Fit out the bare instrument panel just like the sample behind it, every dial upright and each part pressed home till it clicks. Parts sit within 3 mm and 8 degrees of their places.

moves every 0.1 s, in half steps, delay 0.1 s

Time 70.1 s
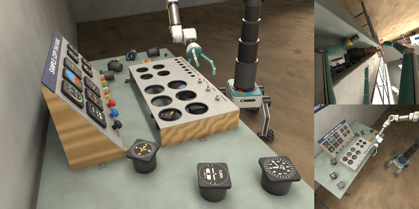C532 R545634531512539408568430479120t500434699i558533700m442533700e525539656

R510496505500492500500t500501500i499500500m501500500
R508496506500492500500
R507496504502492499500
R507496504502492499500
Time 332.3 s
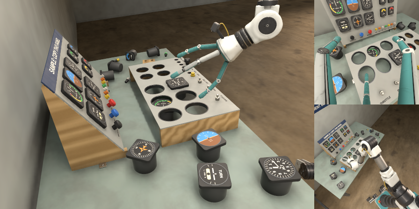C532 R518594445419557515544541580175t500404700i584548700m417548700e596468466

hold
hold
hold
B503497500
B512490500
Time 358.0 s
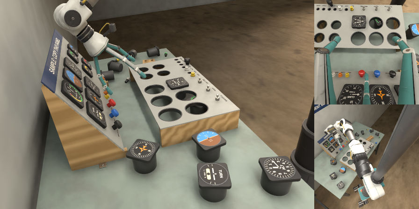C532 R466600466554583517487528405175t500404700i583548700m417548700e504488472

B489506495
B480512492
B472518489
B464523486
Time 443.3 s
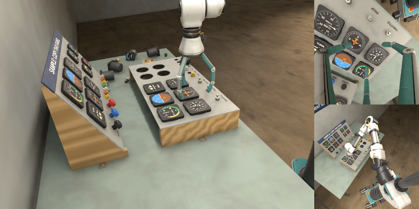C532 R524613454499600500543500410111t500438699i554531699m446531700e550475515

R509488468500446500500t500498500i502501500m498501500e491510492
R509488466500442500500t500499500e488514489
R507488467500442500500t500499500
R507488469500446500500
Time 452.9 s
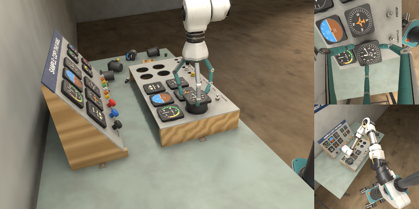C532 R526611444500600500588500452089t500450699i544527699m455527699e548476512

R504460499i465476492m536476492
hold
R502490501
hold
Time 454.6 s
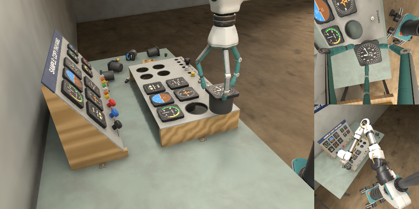C532 R544599422500600500588500452089t500449699i544526699m455527699e541486503

R465576423
R449600432
R443612442
R450606458
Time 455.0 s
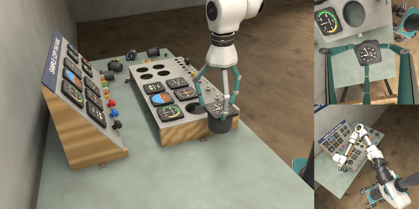C532 R538612409500600500588500452089t500449699i544526699m455527699e536500490

R465592473
R481568485
R492550494t500522497i474481495m526481495
R500528500t500507499i491494499m509493499
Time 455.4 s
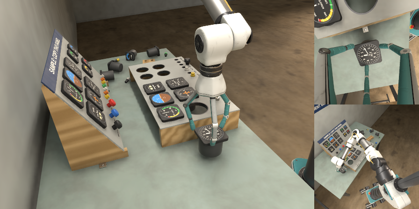C532 R531627404500600500588500452089t500449699i544526699m455526699e534508483

Rt500499500i501500500m499500500
Rt500499500i501501500m499501500
Rt500499500i501501500m499501500
Rt500499500i502501500m499501500
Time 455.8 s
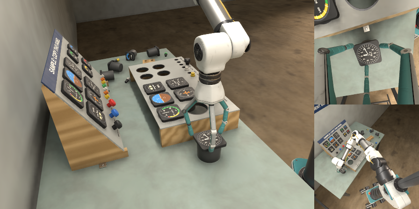C532 R531630404500600500588500452094t500446699i546527699m453527699e534509483

Rt500498500i503502500m497502500
Rt500498500m498502500
hold
hold
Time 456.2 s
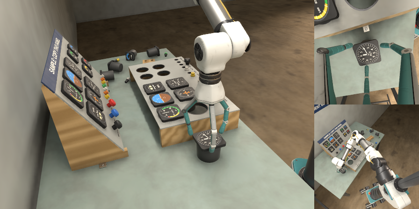C532 R531630404500600500588500452100t500443699i549528699m452529699e535509483

hold
Rt500501500
R502496499
hold
R502488501
R502462506500504500500
R499434511500510500500
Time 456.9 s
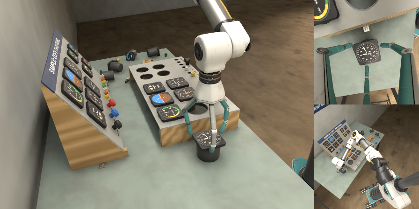C532 R531628404500600500588500452100t500443699i549528699m452529699e535508484

R492428521500522500500
R487442533500536500500t500499500i501501500m499500500
R483464542500546500500t500499501
R479478548500552500500t500498501i502501500m498500500
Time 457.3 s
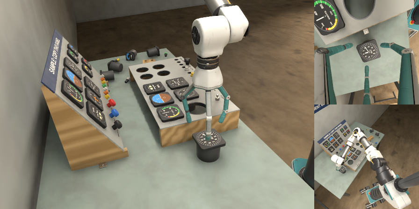C532 R529619408500600500578500438101t500443699i549529699m451529699e535501489

R473486556500562500500i501500500
R472490560500566500500i501500500e511468538
R479492548500552500500
R490494528500530500500
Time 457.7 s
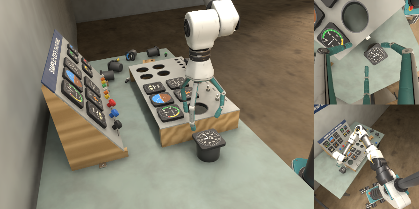C532 R524617417500600500553500415104t500441700i550529699m450529699e537495495

hold
hold
hold
hold
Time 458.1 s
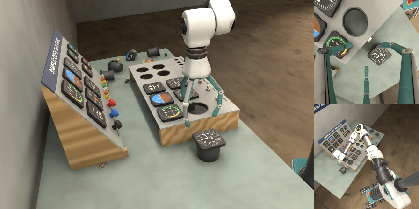C532 R524617418500600500549500413104t500441700i550529699m450529699e538495496

R491494526500526500500i501500500
R479492548500554500500t500499500m499501500
R468490570500574500500
R466490575500580500500i501501500
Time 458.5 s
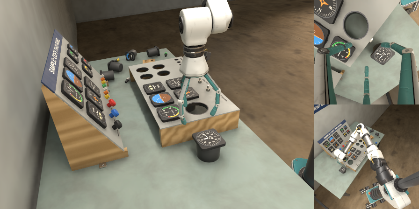C532 R521616424500600500528500404105t500441700i551529699m449530699e539491499

R468490568500574500500
R473490558500566500500t500499500i501501500m499500500
R475490555500560500500
R475492557500560500500t500499500i501501500m498501500
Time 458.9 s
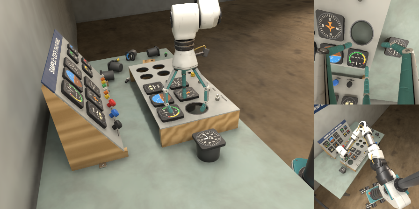C532 R515615434500600500489500401107t500440700i552530700m449530699e541486503

R472492562500568500500
R468490570500576500500t500499500i501501500e516482525
R465490573500580500500i501500500
R465488573500580500500
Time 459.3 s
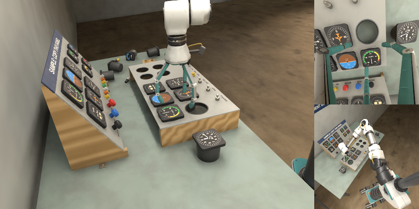C532 R510614445500600500451500413109t500439700i553531700m447530699e544482508

R471490565500572500500
R473490558501564502500t500499500i501501500m499501500
R476492553501560502500
R475492557501562502500t500498500i502501500m498501500
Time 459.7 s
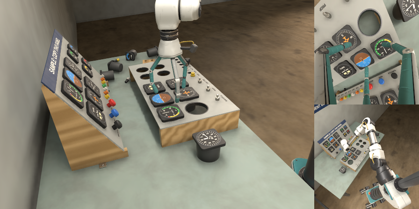C532 R505613455500600500421500438111t500438700i553531700m447531699e547478511

R471492563500570500500
R468490570500576500500
R465488573500582500500e511496516
R466490575500584500500t500499500i501501500
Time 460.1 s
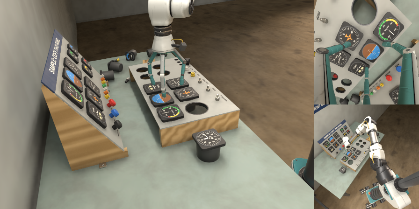C532 R499612466500600500403500475113t500437700i555532700m445532699e549475513

R464490575500584500500
R465490573500580500500t500499500m499501500
R469490565500572500500i501500500
R475494555500562500500
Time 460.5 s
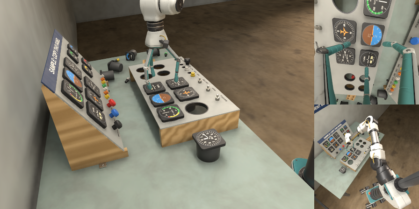C532 R493611477500600500402500520115t500436700i555532700m445532699e551474515

R480506545501552502500
R484516536501540502500
R490516524501528502500
R496510514500516500500
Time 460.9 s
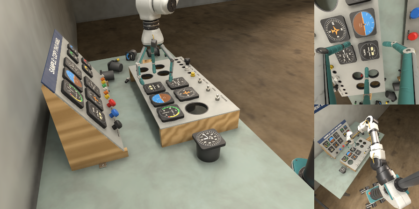C532 R490613484500600500410500544115t500436700i556532700m445532699e550475515

R500504506
hold
R502500499
hold
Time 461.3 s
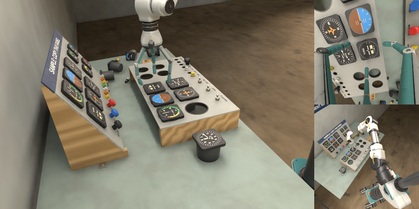C532 R489614485500600500412500547115t500436700i556532700m445532699e550475514

hold
hold
R502518499t500502500i498499500m503498500
R501538498t500508500i493496500m507495500
R501552498t500511500i490494500m511494500
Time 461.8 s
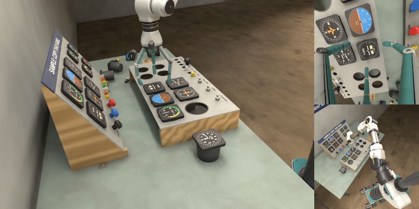C532 R489615485500600500412500547112t500437700i555531700m446531699e549477513

R501552498t500511500i490494500m511494500
R502538499t500512500i490494500m511494500
R504522499t500501500i499500500m501499500
Rt500507499i490495499m510495500
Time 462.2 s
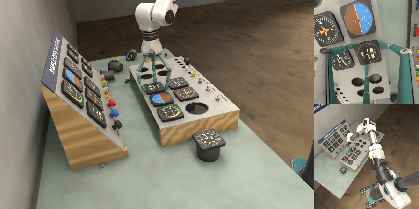C532 R489622485500600500412500547087t500450700i544525700m457525699e546480511

Rt500508499m511494500
hold
Rt500509500i489494500m512493500
Rt500510499i488493499m514492499
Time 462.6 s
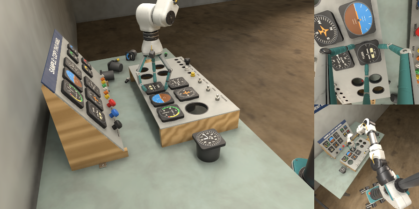C532 R489622485499600500412499547084t500452699i542524699m458524698e546480510

R504512499t500510499i487493499m515492499
Rt500509499i485492498m516491499
Rt500511499i484491498m518490498
R504510499t500512499i482491498m519489498
R506506498t500513499i481490498m521488498
R506502498t500515498i479489497m522488497
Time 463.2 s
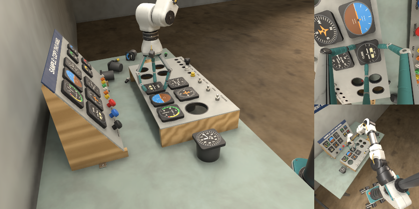C532 R489622485500600500412500547081t500454699i542523699m458524698e546481510

R506498498t500516498i478488497m524487497
R504494499t500517498i476487496m525486496
R504490499t500518498i475486496m527485496
R504486499t500519497i473485495m528484495
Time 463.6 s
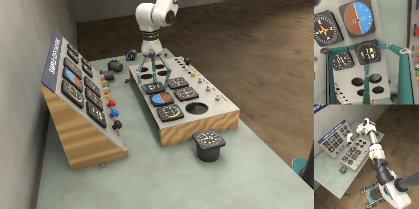C532 R489622485500600500412500547081t500454699i541523699m458524699e546480511

R504484499t500520497i472484495m530483495
R504480499t500521497i470483494m531482494
R504482499t500523496i469483493m533482493
R504480499t500524496i467482492m534480492
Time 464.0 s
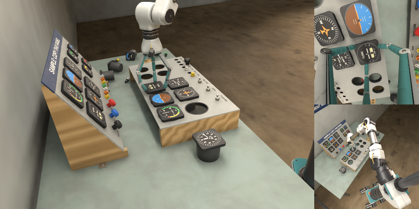C532 R489621485500600500412500547081t500454699i542523699m459524699e547479512

R506474498t500525496i466481492m535480492
R504458499t500526495i464480491m537479491e510494514
R504440501t500527495i463479491m538478490e516488520
R504430501t500529495i461479490m540477490
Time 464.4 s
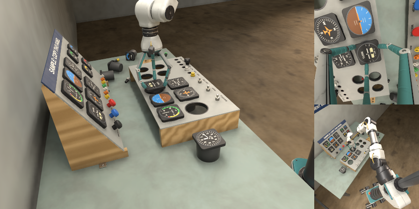C532 R489617485500600500412500547081t500455698i542523699m459524700e549476514

R506432500t500530494i460478489m541476488
R504448499t500531494i459477489m542475488
R502466499t500532493i457476487m544474487
R504482499t500533493i456475487m545474486
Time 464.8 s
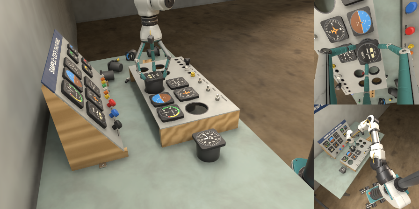C532 R489607485500600500412500547081t500455698i542524700m459524700e553472517

R502488499t500534492i455474486m546473485
Rt500535492i453473485m548472485
Rt500536492i452473485m549471484
Rt500537491i451472484m550470483
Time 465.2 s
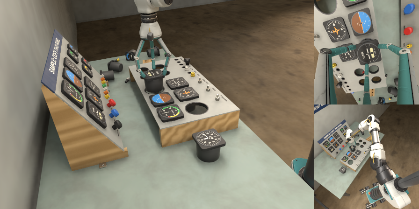C532 R489606485500600500412500547081t500455698i542524700m459525700e553472517

Rt500538491i449471483m552469482
Rt500539490i448470482m553469481
Rt500540490i447469481m554468480
Rt500542489i446469480m555467479
Ri444468479m556466478
R504500499t500539490i448470482m553469481
R502510501t500536492i452472485m549471484
R502524501t500533493i455474486m546473486
R502538501t500531494i457475488m544474487
